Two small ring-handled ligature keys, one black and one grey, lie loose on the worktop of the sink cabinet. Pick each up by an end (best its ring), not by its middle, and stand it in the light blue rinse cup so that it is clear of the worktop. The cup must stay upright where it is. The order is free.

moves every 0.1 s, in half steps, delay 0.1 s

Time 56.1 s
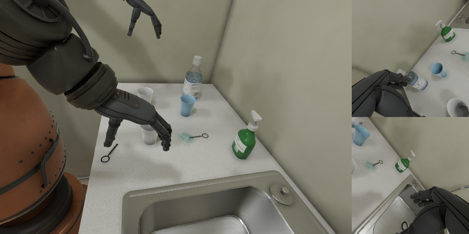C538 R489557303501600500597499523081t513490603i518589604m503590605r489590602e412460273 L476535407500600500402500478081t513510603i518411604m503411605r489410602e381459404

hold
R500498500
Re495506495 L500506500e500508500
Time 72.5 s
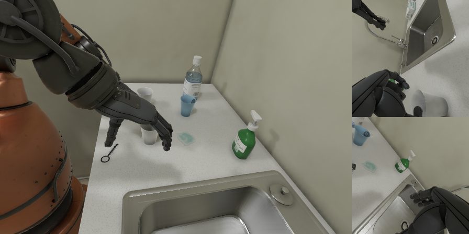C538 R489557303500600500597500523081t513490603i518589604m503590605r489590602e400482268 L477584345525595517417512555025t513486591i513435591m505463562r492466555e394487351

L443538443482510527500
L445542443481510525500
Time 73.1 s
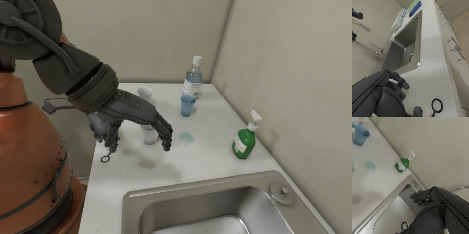C538 R489557303500600500597500523081t513490603i518589604m503590605r489590602e399482268 L459599327502600499421502562025t513486591i513435591m505463562r492466555e401489358

L493516496
hold
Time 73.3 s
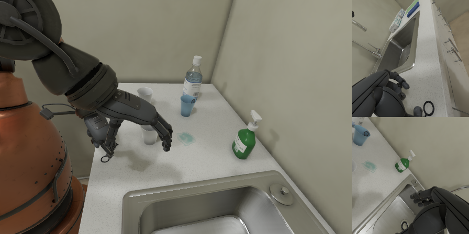C538 R489557303500600500597500523081t513490603i518589604m503590605r489590602e399482268 L459601326502600498422502562025t513486591i513435591m505463562r492466555e402490357

L500500500
hold
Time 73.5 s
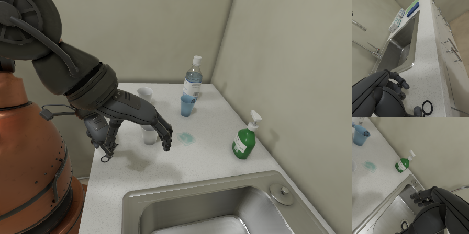C538 R489557303500600500597500523081t513490603i518589604m503590605r489590602e399482268 L458601327502600498421503562025t513486591i513435591m505463562r492466555e402490356

L500500500
L499508506
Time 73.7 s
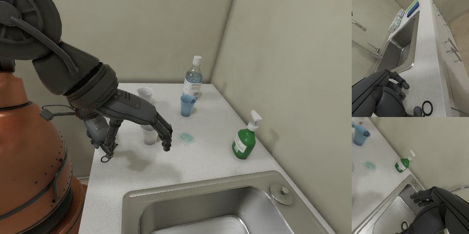C538 R489557303500600500597500523081t513490603i518589604m503590605r489590602e399482268 L458601326502600498422503562025t513486591i513435591m505463562r492466555e402490356

L498520511
L498534509
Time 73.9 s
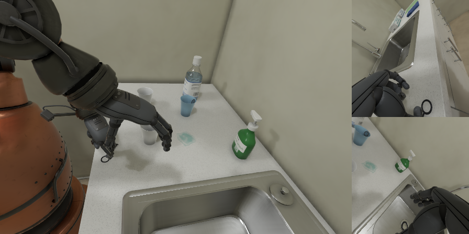C538 R489557303500600500597500523081t513490603i518589604m503590605r489590602e399482268 L458603327502600498422503562025t513486591i513435591m505463562r492466555e403491355

L499540504e521528460
L500536502e518526463
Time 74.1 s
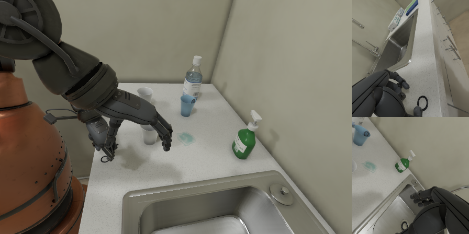C538 R489557303500600500597500523081t513490603i518589604m503590605r489590602e399482268 L458607328502600498422503562025t513486591i513435591m505463562r492466555e405493353

L500526500e513520476
L499516502e509514488
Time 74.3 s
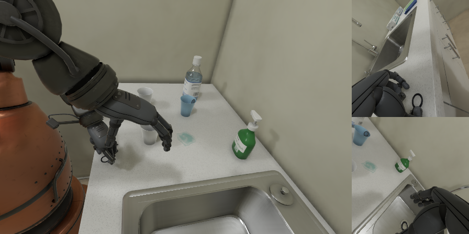C538 R489557303500600500597500523081t513490603i518589604m503590605r489590602e400482268 L458610328502600498422503562025t513486591i513435591m505463562r492466555e407496349

L499510502e506508492
L500504500e503504495
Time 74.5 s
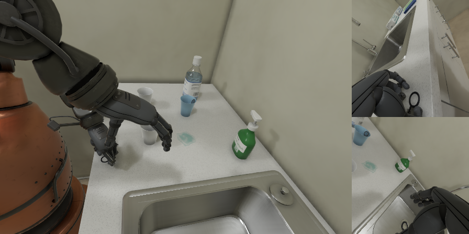C538 R489557303500600500597500523081t513490603i518589604m503590605r489590602e400482268 L458612328502600498422503562025t513486591i513435591m505463562r492466555e408497347

Le501502498
hold
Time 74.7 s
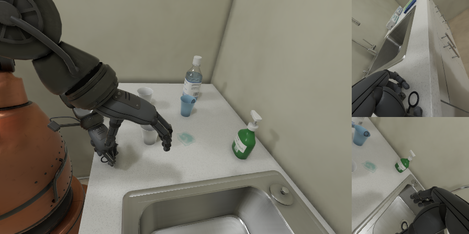C538 R489557303500600500597500523081t513490603i518589604m503590605r489590602e400482268 L458612328502600498422503562025t513486591i513435591m505463562r492466555e408498347

hold
Lt501495499i501505500
L500498502
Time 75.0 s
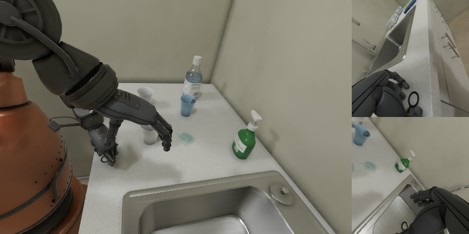C538 R489557303500600500597500523081t513490603i518589604m503590605r489590602e400482268 L458612328502600498422503562025t513486591i513435591m505463562r492466555e408498347

Lt501496500i501505500
Lt500498500i500505500
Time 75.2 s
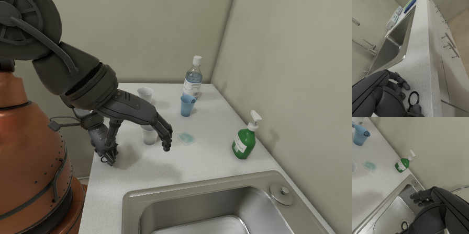C538 R489557303500600500597500523081t513490603i518589604m503590605r489590602e400482268 L458612329502600498422503562018t514482590i514440591m505463562r492466555e408497347

Li500505500
Lt500498500i500505500
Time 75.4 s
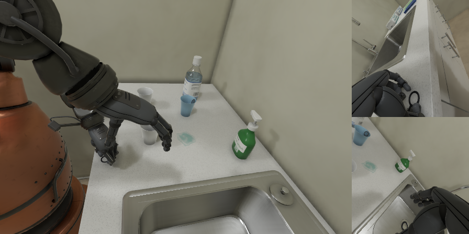C538 R489557303500600500597500523081t513490603i518589604m503590605r489590602e400482268 L458612329502600498422503562016t514481590i514443591m505463562r492466555e408497347

Lt500497500i500505500
Lt501496500i501505500
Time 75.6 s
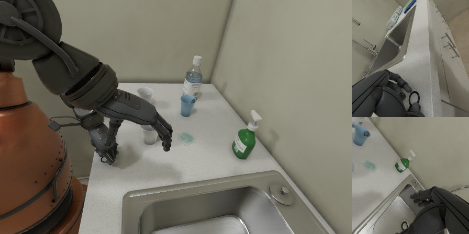C538 R489557303500600500597500523081t513490603i518589604m503590605r489590602e400482268 L458612329502600498422503562014t514480590i514445591m505463562r492466555e408497347

Lt501496500i501505500
Lt500499499i500502499
Lt500497498i500504498m500500498r500500498
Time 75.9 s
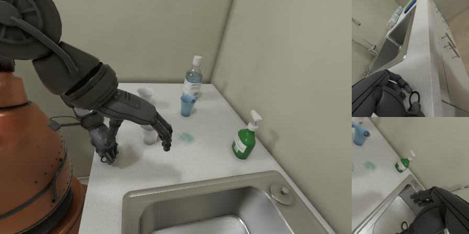C538 R489557303500600500597500523081t513490603i518589604m503590605r489590602e400482268 L459612329502600498422503562012t514479591i515446592m505463562r492466555e408497347

Lm500500497
Lt501495498i501505498r500500497
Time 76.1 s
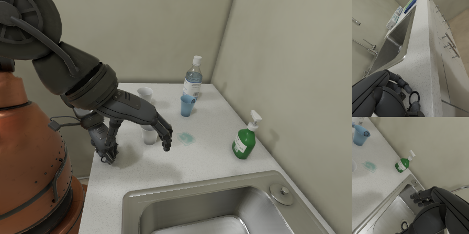C538 R489557303500600500597500523081t513490603i518589604m503590605r489590602e400482268 L458612329502600498422503562009t514477590i515449591m505463560r492466554e408497347

L500494500m500500497
L500486500t500497501i500503501m500500503r500500502
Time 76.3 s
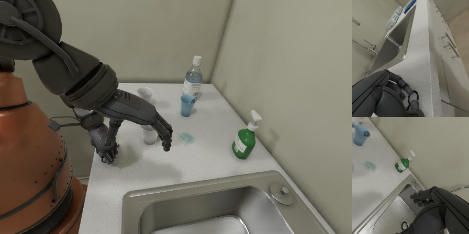C538 R489557303500600500597500523081t513490603i518589604m503590605r489590602e400482268 L458612329502600498422503562006t515475589i515451590m505463559r492466553e408497347

L500474500t500497502r500500503
L502464501t500497501i500503501
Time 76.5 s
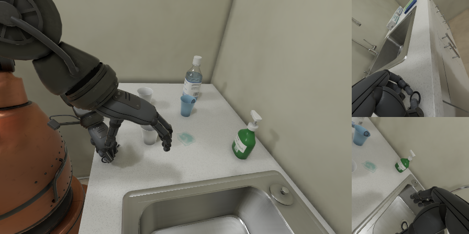C538 R489557303500600500597500523081t513490603i518589604m503590605r489590602e400482268 L459610329502600498421503562004t515474590i515452591m505464560r492466554e408496348

L503468503t500496501i500504501
Lt500496500i501504500
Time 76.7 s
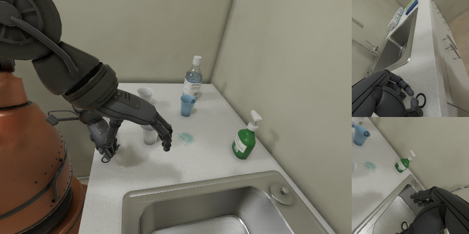C538 R489557303500600500597500523081t513490603i518589604m503590605r489590602e400482268 L459606329502600498421503562001t515472591i516454591m505463562r492466555e406494351

L500496500t500496500i501504500
Lt500495500
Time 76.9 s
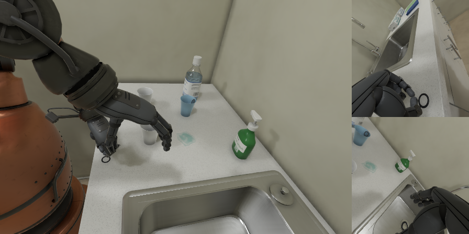C538 R489557303500600500597500523081t513490603i518589604m503590605r489590602e400482268 L459605329502600498421503562000t515470591i516456592m505463562r492466555e405492353

L500500500t500503500i499493500
L500500500500502500500t499516500i498481500
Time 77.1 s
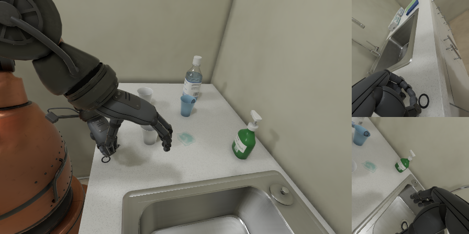C538 R489557303500600500597500523081t513490603i518589604m503590605r489590602e400482268 L459605329502600498422503562000t515468591i516457592m505463562r492466555e405492353

Lt499518500i497482499
L500498498500504500500t499512500i498486500
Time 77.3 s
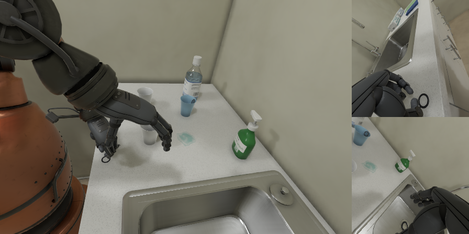C538 R489557303500600500597500523081t513490603i518589604m503590605r489590602e400482268 L459605329502600498422502563010t514477591i515445592m505463562r492466555e405493353

Lt499506500
L500500498500504500500t500502499
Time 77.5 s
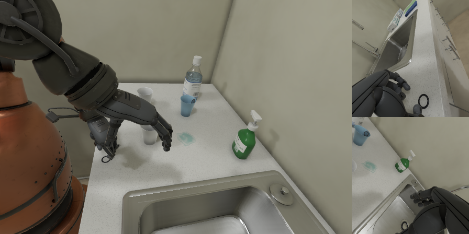C538 R489557303500600500597500523081t513490603i518589604m503590605r489590602e400482268 L459605329502600498423502564021t514484591i514437592m505463562r492466555e405492354

Li500499500
L502500500500504500500
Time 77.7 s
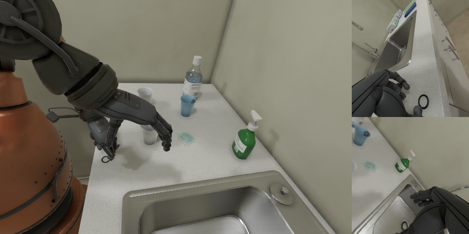C538 R489557303500600500597500523081t513490603i518589604m503590605r489590602e400482268 L459605329502600498424502565023t513485591i514436592m505463562r492466555e405492354

hold
L500498498500504500500
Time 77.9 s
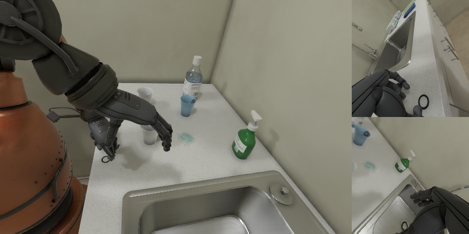C538 R489557303500600500597500523081t513490603i518589604m503590605r489590602e400482268 L459605329502600498425502566024t514485590i514435592m505463562r492466555e406493355

hold
L500500498500502500500
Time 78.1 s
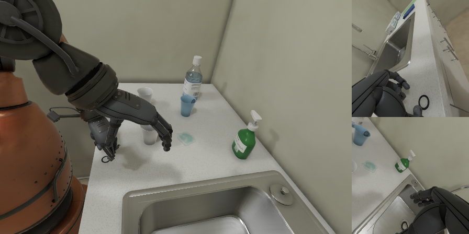C538 R489557303500600500597500523081t513490603i518589604m503590605r489590602e400482268 L459605328502600498426502567024t514485590i514435592m505463562r492466555e406493355

hold
hold
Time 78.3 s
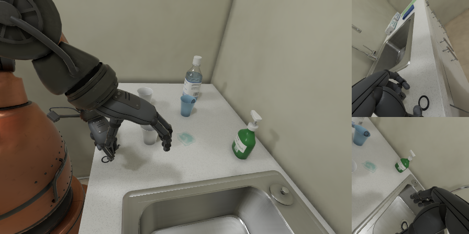C538 R489557303500600500597500523081t513490603i518589604m503590605r489590602e400482268 L459605328502600498426502567024t514485590i514435592m505463562r492466555e406493355

hold
L500508502
L500518502
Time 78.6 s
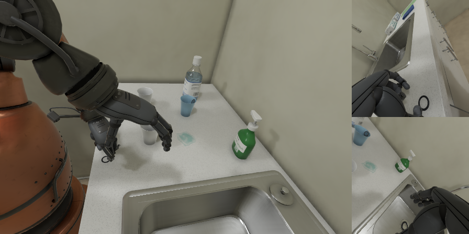C538 R489557303500600500597500523081t513490603i518589604m503590605r489590602e400482268 L459605328502600498426502567024t514485590i514435592m505463562r492466555e406493355

L500524500
L498524500
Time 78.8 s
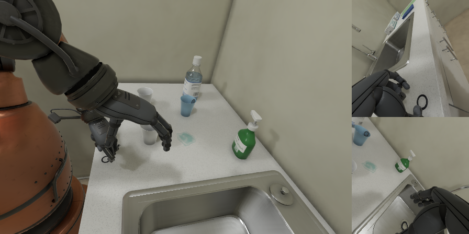C538 R489557303500600500597500523081t513490603i518589604m503590605r489590602e400482268 L459607328502600498426502567024t514485590i514435592m505463562r492466555e408494354

L498520500
L498516500
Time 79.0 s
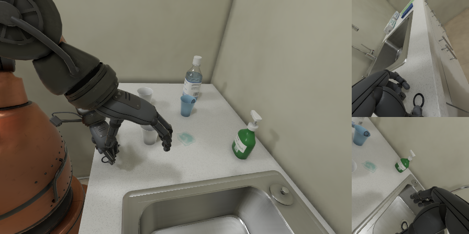C538 R489557303500600500597500523081t513490603i518589604m503590605r489590602e400482268 L459610328502600498426502567024t514485590i514435592m505463562r492466555e409496352

L500512500
L500508500
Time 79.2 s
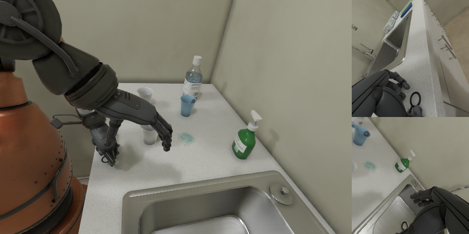C538 R489557303500600500597500523081t513490603i518589604m503590605r489590602e400482268 L459612328502600498426502567024t514485590i514435592m505463562r492466555e410498350

hold
L500502500
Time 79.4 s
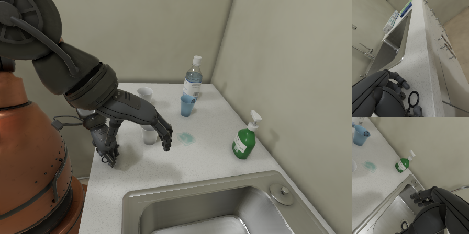C538 R489557303500600500597500523081t513490603i518589604m503590605r489590602e400482268 L459613328502600498426502567024t514486590i514436591m505463562r492466555e411498350

Lt499501501
hold
hold
L500504500i499499500
L500506500
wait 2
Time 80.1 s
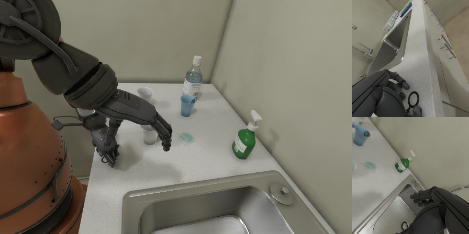C538 R489557303500600500597500523081t513490603i518589604m503590605r489590602e400482268 L459613328502600498426502567024t513486590i513436591m505463562r492466555e411498350

L500504502t500496501i500504501
L501502504
Li501505500
L500502502i501505500
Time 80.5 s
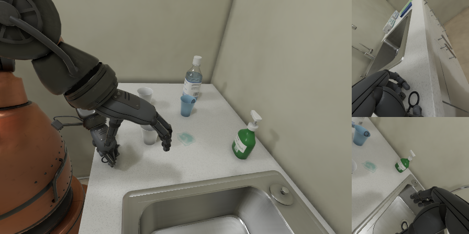C538 R489557303500600500597500523081t513490603i518589604m503590605r489590602e400482268 L459612328502600498426502567021t513484590i514438592m505463562r492466555e411498351

Li501505500
Lt500502500i500505500
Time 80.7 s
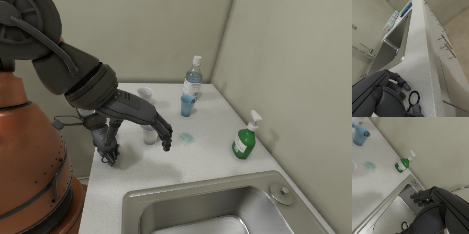C538 R489557303500600500597500523081t513490603i518589604m503590605r489590602e400482268 L459612329502600498426502567017t514482590i514442592m505463562r492466555e411498351

Lt500503500i500505500
Li501505500
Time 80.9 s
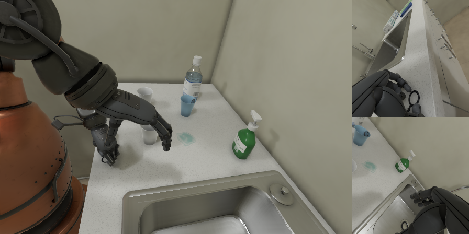C538 R489557303500600500597500523081t513490603i518589604m503590605r489590602e400482268 L459612329502600498426502567016t514482590i515444592m505463562r492466555e411498351

Li501505500
Li501505500
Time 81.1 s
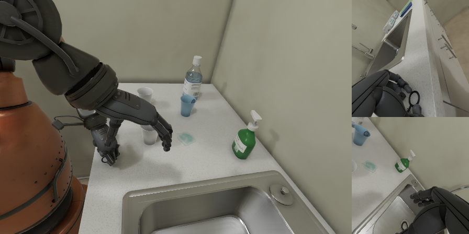C538 R489557303500600500597500523081t513490603i518589604m503590605r489590602e400482268 L460613328502600498426502567016t514484590i515448591m505463562r492466555e411498351

Li500505500
Lt500500501i499500500
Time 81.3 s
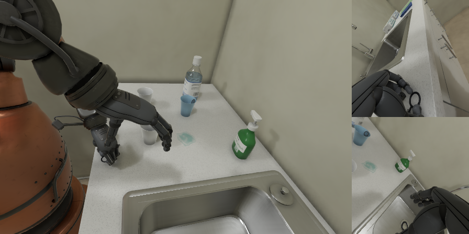C538 R489557303500600500597500523081t513490603i518589604m503590605r489590602e400482268 L460613328502600498426502567015t514484590i515450591m505463562r492466555e411498351

L498500500t500497500i500502499m500500499r500500499
L498496500t500495499m500500497r500500497
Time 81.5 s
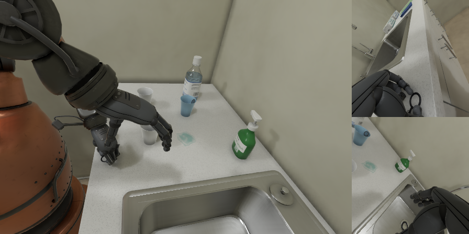C538 R489557303500600500597500523081t513490603i518589604m503590605r489590602e400482268 L460612328502600498426502567015t514485590i515451592m505463562r492466555e411498351

L500488500t500495499i501504498
L500476500i501505498m500500497
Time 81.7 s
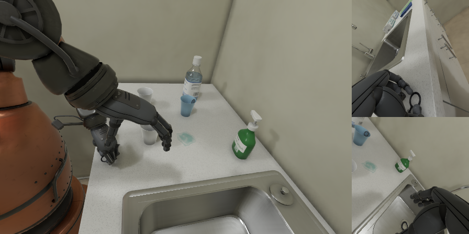C538 R489557303500600500597500523081t513490603i518589604m503590605r489590602e400482268 L459612329502600498426502567014t514483591i515449592m506463561r492466554e411497351

L500464502m500500497r500500498
L506448507498498499500r500500498e475468541
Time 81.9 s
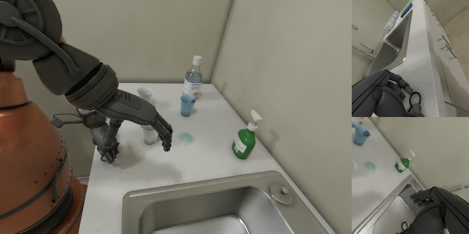C538 R489557303500600500597500523081t513490603i518589604m503590605r489590602e400482268 L459609328502600498426502567013t514482591i515449592m506463559r492466552e408494354

L511436512494496499500e473464560
L516434517486492501500m500500497r500499498e479470577
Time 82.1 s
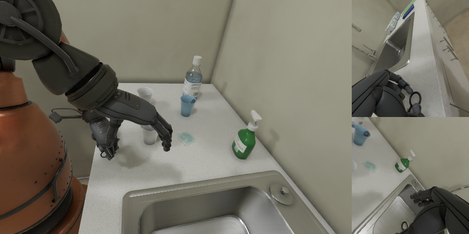C538 R489557303500600500597500523081t513490603i518589604m503590605r489590602e400482268 L460605329502600498425503567013t514481591i515448593m506463557r492466551e407492357

L522438522480488503500e486478581
L525448527478488503500e491488576
